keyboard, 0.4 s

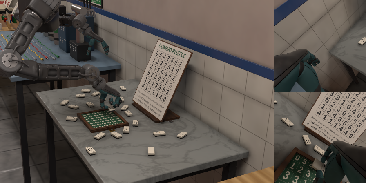R -113 708 1716, -1 100 -1, 93 1 37, 11, tips 18 29 106, 18 64 108, 6 45 63, -10 43 55. L -238 600 2365, 0 100 0, -99 0 -15, 96, tips 15 12 123, 21 -106 124, 4 -106 125, -13 -107 122. Camera 755, 1 34 94, 100 -2 0

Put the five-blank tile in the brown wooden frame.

R> a13 f12 w43 q5 x11
